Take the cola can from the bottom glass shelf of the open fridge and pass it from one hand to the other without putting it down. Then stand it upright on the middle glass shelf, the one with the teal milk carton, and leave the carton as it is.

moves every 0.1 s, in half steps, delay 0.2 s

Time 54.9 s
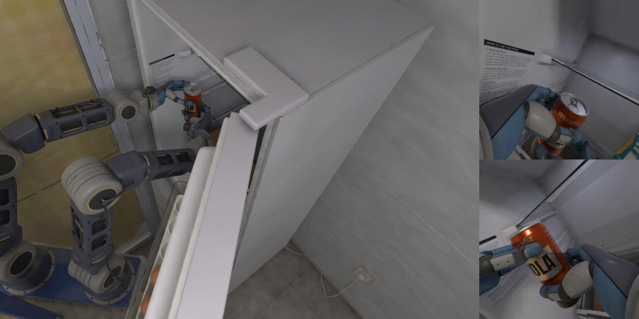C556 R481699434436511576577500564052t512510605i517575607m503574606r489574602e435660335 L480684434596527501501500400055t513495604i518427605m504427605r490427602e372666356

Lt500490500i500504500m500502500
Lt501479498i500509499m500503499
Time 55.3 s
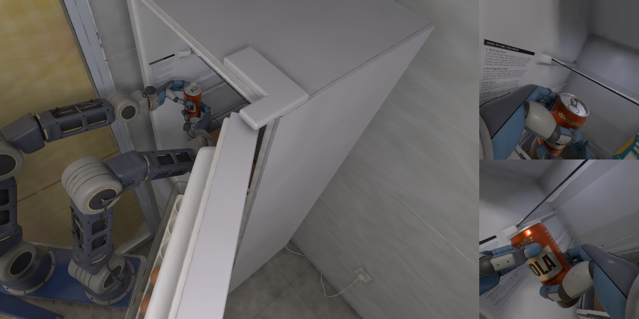C556 R481699434436511576577500564052t512510605i517575607m503574606r489574602e435660335 L480684435596527501501500400053t513494604i518428605m504428605r490430602e372666356

Lt501472495i500515499m500509499
hold
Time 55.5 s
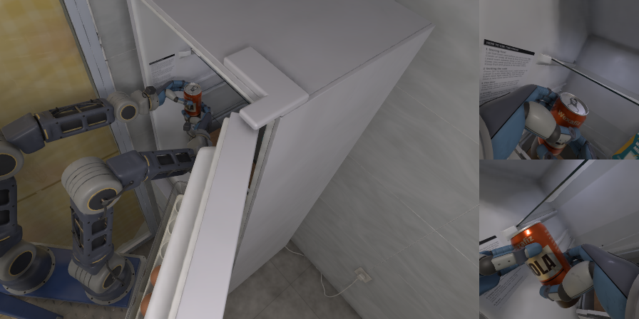C556 R481699434436511576577500564052t512510605i517575607m503574606r489574602e435660335 L480684434596527501501500400051t513492605i518428605m503428605r489430602e372666356

hold
R499498496500498500500t500512499i500498500m501493499r500497500
R500498494t500499500i500499500m500499500r500499500
R501496496t500498500i500502500m500502500r500502500
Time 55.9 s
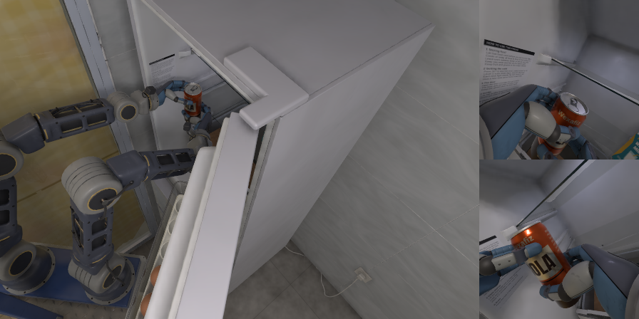C556 R481699434436511576577500564052t512510605i517575607m503574606r489574602e436660335 L480684434596527501501500400051t513492605i518428605m503428605r489430602e372666356

Rt500496500i500503500m500504500r500505500
Rt500486500i500506500m500511500r500510500
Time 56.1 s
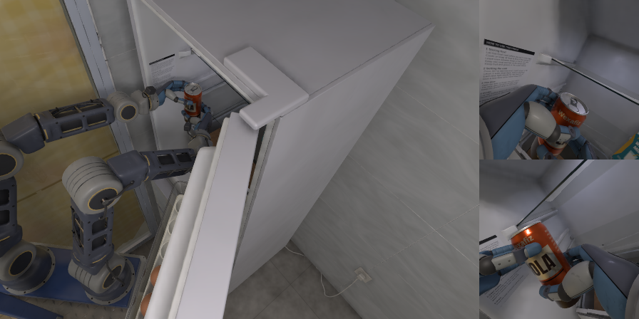C556 R481699434436511576576500565054t512508605i517575607m503574606r489574602e436660335 L480684434596527501501500400051t513492605i518428605m503428605r489430602e372666356

R500498494t500482498i500509498m500513499r500512500
R504498490t500488499i501509498m500508499r501508500
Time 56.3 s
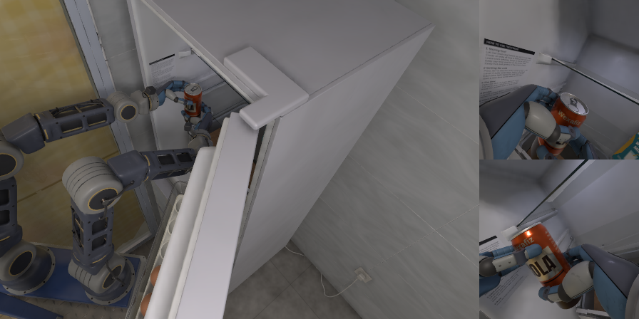C556 R481699434436511576576500565058t512506605i517578607m503577606r489577602e436660335 L480684435596528501501500400051t513492605i518428605m503428605r489430602e372666356

R512498483
R520500472r501500500
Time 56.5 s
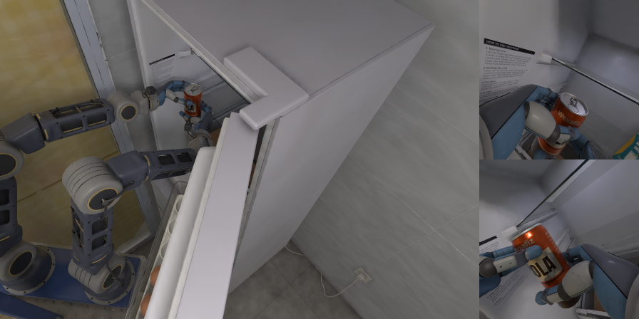C556 R481699433436511576576500565078t512494604i517583606m503586605r489586603e436660335 L480684435596528501501500400051t512492605i518428605m503428605r489430602e372666356

R529500461i500499500 L500496497
R527504454t500501500 L506498503
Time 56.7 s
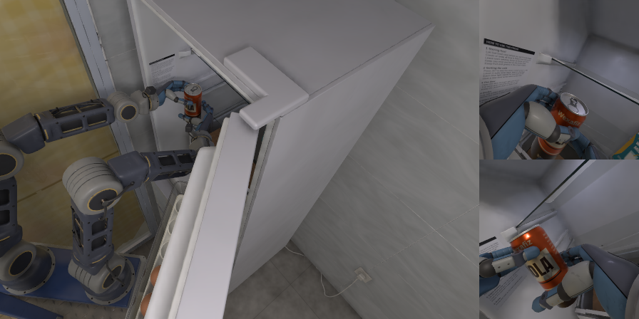C556 R484699430436511576576500565081t512492604i518588605m503587605r490587603e436660334 L480684435596527501501500400051t512492605i518428605m503428605r489430602e372666356

R525508454 L514498512499498499500
R512508466 L527500522499496499500
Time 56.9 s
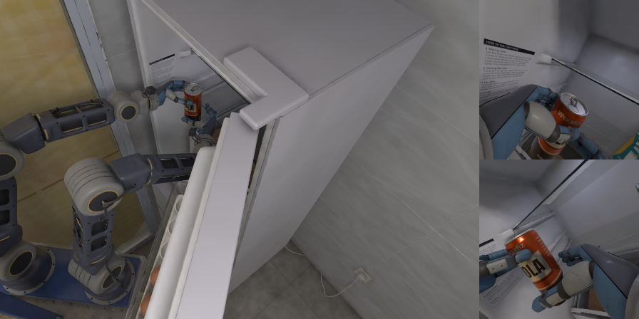C556 R487699427436511576576500565081t512492604i518587605m503587605r490587603e437660333 L480684435596527501501500400051t512492605i518428605m503428605r489430602e373666356

R500508480 L542502532501494499500
R496504490500500500500 L557504545501494499500
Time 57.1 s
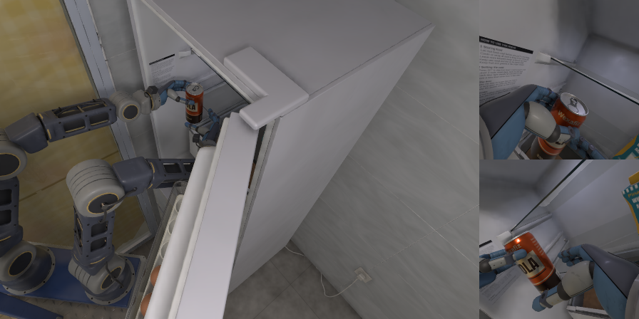C556 R489701422436511576576500565081t512493604i518586605m503587605r490587603e438660333 L483684438596527502502499400051t512492605i518428605m503428605r489429602e377668357

L567504552500492500500
L571506556500492500500
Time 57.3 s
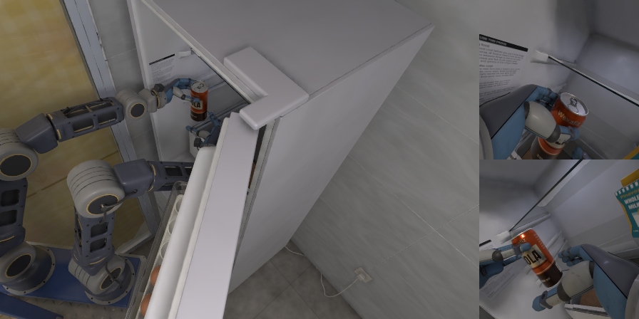C556 R489701421436511576576500565081t512493604i518586605m503587605r490587603e438660332 L490685443596527504505500400051t512492605i518428605m503428605r489429602e385672360

L573506552501492499500
L560510545501492499500
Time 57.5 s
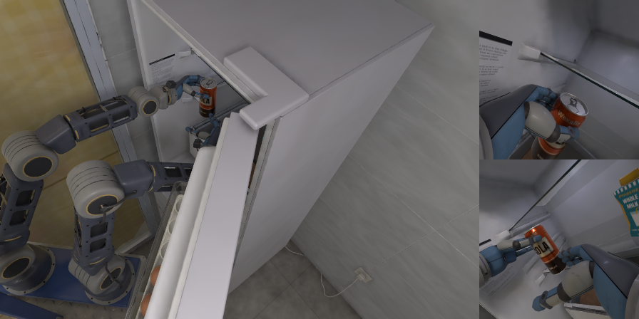C556 R489701421436511576576500564081t512493604i518586605m503587605r490587603e438660332 L496686448596527507507499400051t512492605i518428605m503428605r489429602e395680363

L546510530t504473495
L524510516501498499500
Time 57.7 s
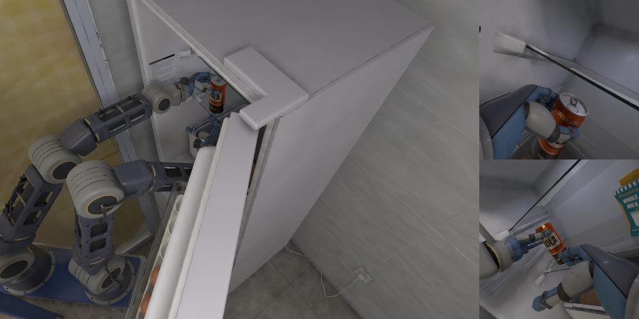C556 R489701421436511576576500564081t512493604i518586605m503587605r490587603e438660332 L504688454596527509510499400051t512492605i518428605m503428605r489429602e405690368

L507512504501498499500
hold
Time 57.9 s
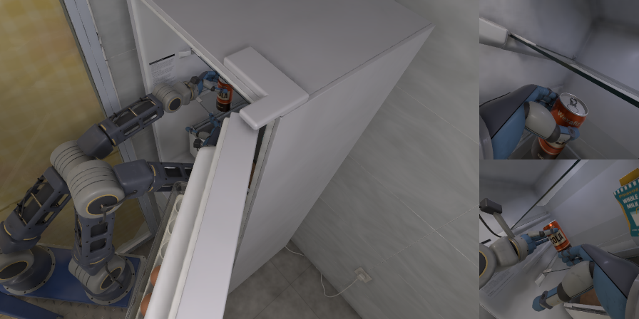C556 R489701421436511576576500564081t512493604i518586605m503587605r490587603e438660332 L509690457596527510511500401051t513492605i518428605m503428605r489430602e409697370

L496500499
Lt501473494i499516498
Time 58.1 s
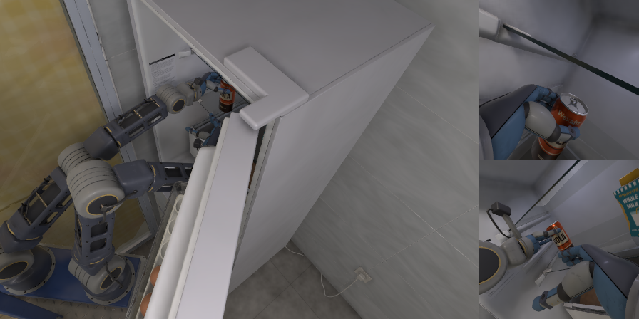C556 R489701421436511576576500565081t512493604i518586605m503587605r490587603e438660332 L509691457596527511512500401051t514492605i518428605m503428605r489430602e409696370

hold
hold
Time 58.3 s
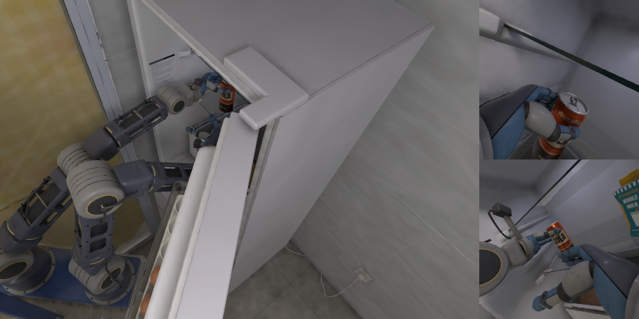C556 R489701421436511576576500565081t512493604i518586605m503587605r490587603e438660332 L509691457596527511512500401051t514492605i518428605m503428605r489430602e409696370

hold
hold
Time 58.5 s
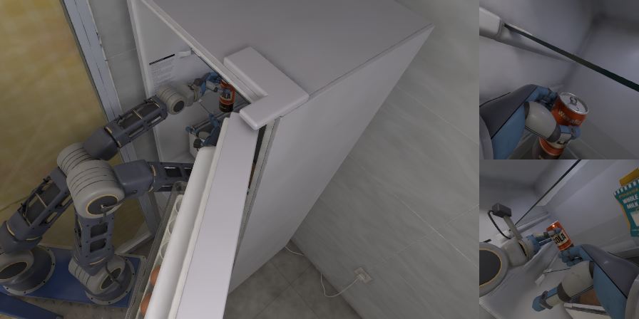C556 R489701421436511576576500565081t512493604i518586605m503587605r490587603e438660332 L509691457596527511512500401051t514492604i517428605m503429605r489430602e409696370

L497500500
Lt499473495r501504499
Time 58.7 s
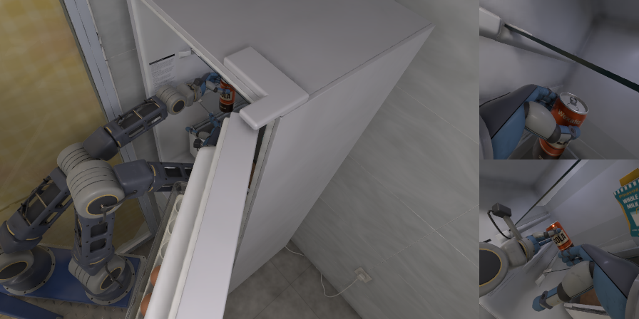C556 R489701421436511576576500565081t512493604i518586605m503587605r490587603e438660332 L509691457596527511512500401051t514492604i517428605m503429605r489430602e409696370

hold
hold
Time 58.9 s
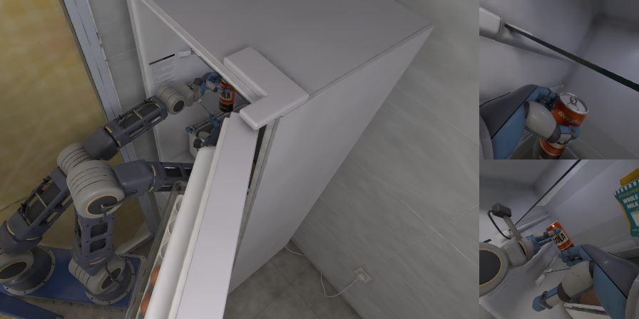C556 R489701421436511576576500565081t512493604i518586605m503587605r490587603e438660332 L508691458596527511512500401051t514492604i517429605m503429605r490431602e409696370

Lt499486499i500508500m500504500r500502500
L497498497t500499500i500499500m500499500r499500500
Lt500502500i500498500m500498500r500497500
L497498497t500503500i500496500m500496500r500495500
Lt499511500i500490500m500490500r500489500
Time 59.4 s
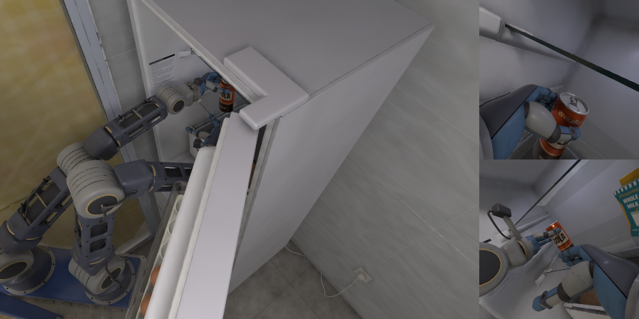C556 R489701421436511576576500565081t512493604i518586605m503587605r490587603e438660332 L508691458596527511512500401055t515495604i517427605m503428606r489430602e409696370

L494496497t499515499i500488500m500486500r500487500
L485496496t499512499i500492500m500489499
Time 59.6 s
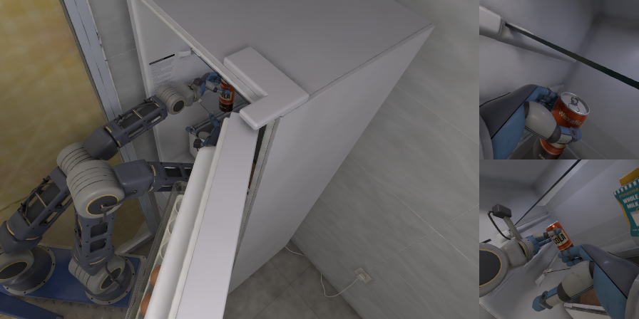C556 R489701421436511576576500565081t512493604i518586605m503587605r490587603e438660332 L508691458596527511512500401061t514498605i517424606m503424606r490426602e409696370

L475496494t499504499i500496499m500495499r500493500
L453498489t499499500i500499500
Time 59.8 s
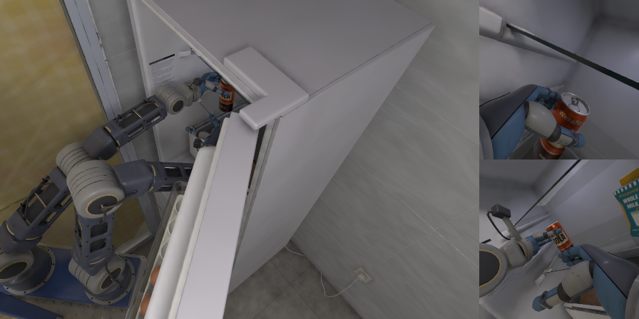C556 R489701421436511576576500565081t512493604i518586605m503587605r490587603e438660332 L507691457596527511512500401081t514508604i517415605m503415606r490417602e407694370

L435498482
L424496462
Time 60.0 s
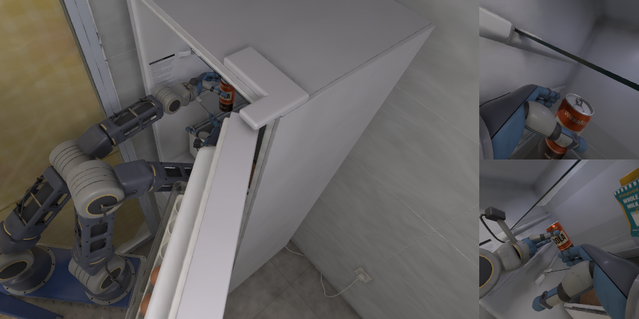C556 R489701421436511576576500565081t512493604i518586605m503587605r490587603e438660332 L500691456596527511512500401081t513508604i517414605m503414605r489414602e403688368

L423498441
L433500434
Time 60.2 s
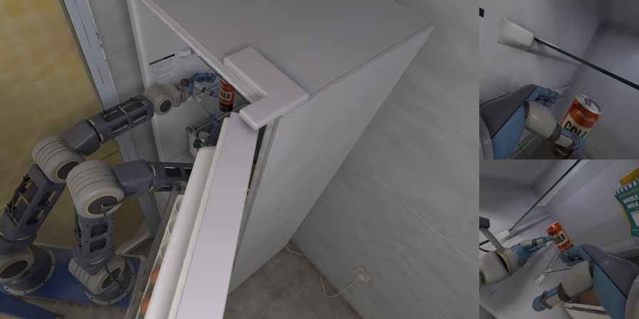C556 R489701421436511576576500565081t512493604i518586605m503587605r490587603e438660332 L492691452596526511512500401081t513508604i517414605m503414605r489414602e395680364

L450502440
L467500457
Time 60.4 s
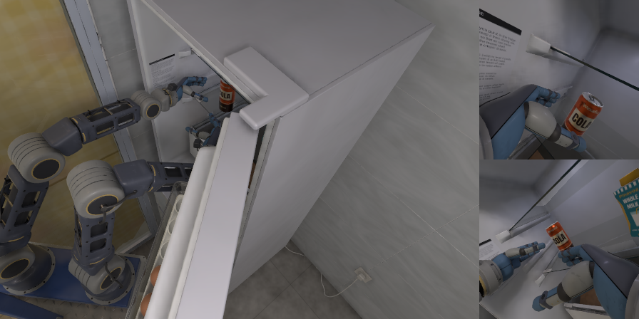C556 R489701421436511576576500565081t512493604i518586605m503587605r490587603e438660332 L487691446596526511512500401081t513508604i517414605m503414605r489414602e387672358

L479498473
L490500487
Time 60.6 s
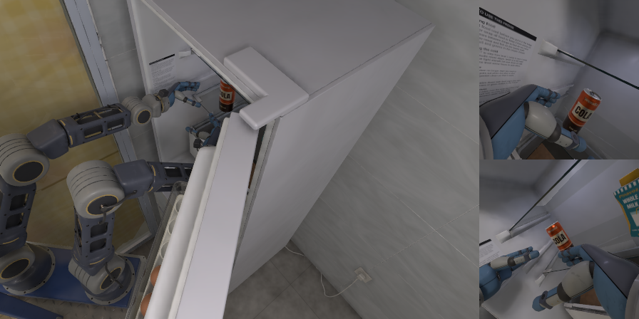C556 R489701421436511576576500565081t512493604i518586605m503587605r490587603e438660332 L483691441596526511512500401081t513508604i517414605m503414605r489414602e384668353

hold
hold
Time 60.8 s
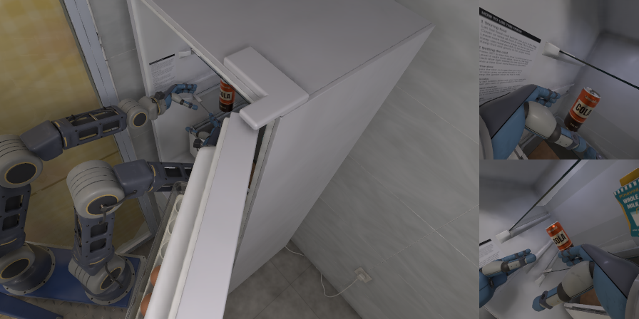C556 R489701421436511576576500565081t512493604i518586605m503587605r490587603e438660332 L482691440596527511512500401081t513508604i517414605m503414605r489414602e382667352

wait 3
L500496497
hold
hold
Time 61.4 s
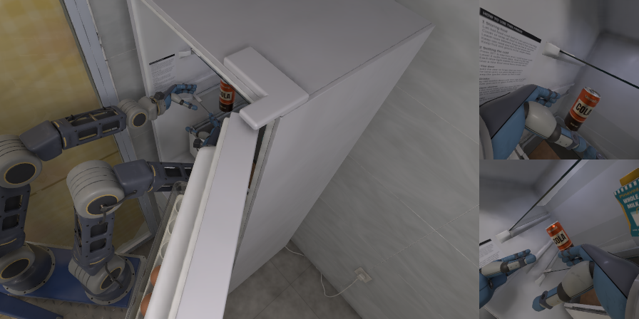C556 R489701421436511576576500565081t512493604i518586605m503587605r490587603e438660332 L482691440596527511512500401081t513508604i517414605m503414605r489414602e383668352

L499498496
hold
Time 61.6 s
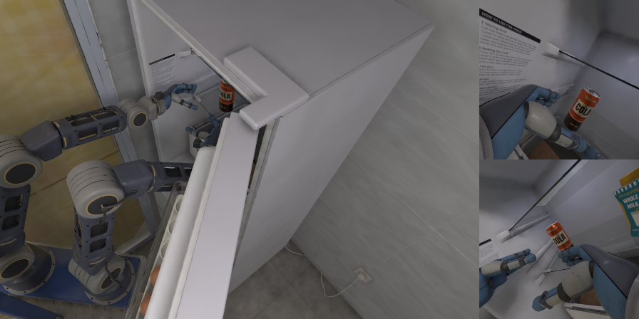C556 R489701421436511576576500565081t512493604i518586605m503587605r490587603e438660332 L482691440596527511512500401081t513508604i517414605m503414605r489414602e383668352

hold
hold
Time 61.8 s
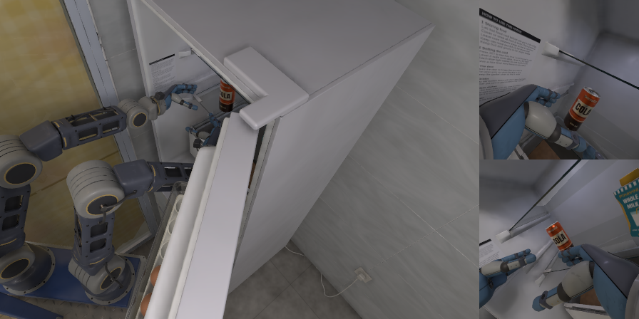C556 R489701421436511576576500565081t512493604i518586605m503587605r490587603e438660332 L482691440596527511512500401081t513508604i517414605m503414605r489414602e383667352

hold
hold
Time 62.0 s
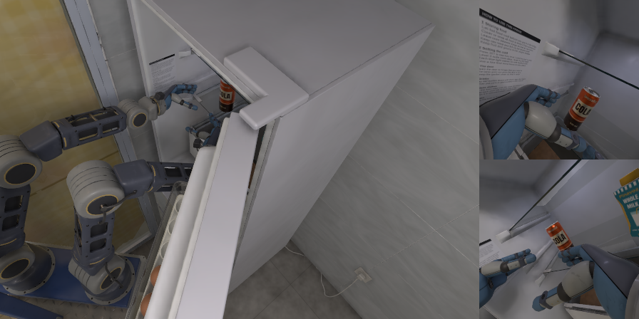C556 R489701421436511576576500565081t512493604i518586605m503587605r490587603e438660332 L482691440596527511512500401081t513508604i517414605m503414605r489414602e383667352

hold
hold
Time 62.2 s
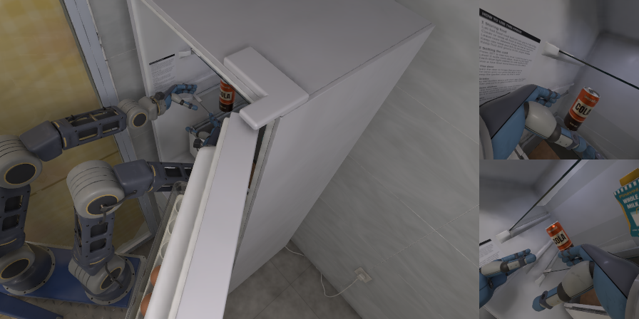C556 R489701421436511576576500565081t512493604i518586605m503587605r490587603e438660332 L482691440596527511512500401081t513508604i517414605m503414605r489414602e383667352

hold
hold
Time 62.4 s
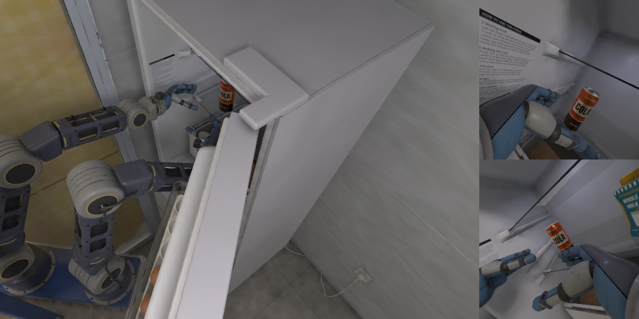C556 R489701421436511576576500565081t512493604i518586605m503587605r490587603e438660332 L482691440596527511512500401081t513508604i517414605m503414605r489414602e383667352

hold
hold
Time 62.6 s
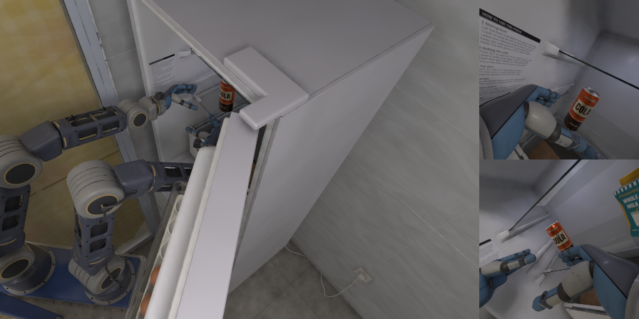C556 R489701421436511576576500565081t512493604i518586605m503587605r490587603e438660332 L482691440596527511512500401081t513508604i517414605m503414605r489414602e383667352

done
